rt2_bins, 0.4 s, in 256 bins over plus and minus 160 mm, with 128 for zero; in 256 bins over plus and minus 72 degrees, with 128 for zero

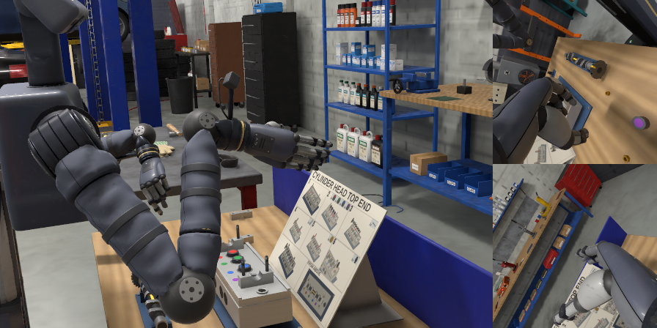R 529 -194 1218, 81 57 -16, 52 -81 -27, 96, tips 15 -12 123, 21 106 124, 4 106 125, -13 107 122, -28 104 102. L 308 294 962, 35 -15 -93, 39 92 0, 29, tips 15 -17 124, 15 -77 125, 6 -43 74, -10 -40 66, -21 -39 59. Base. Camera 54 -1274 1452, 30 92 -23, 95 -32 -5

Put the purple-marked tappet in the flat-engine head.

0 128 128 128 128 128 128 0 128 128 128 128 128 128 128 128 128 128 128 128 128 128 128 114 154 65 128 129 137 178 128 128 128 128 128 128 128 128 128 128 128 128 128 128 128 128 128 128
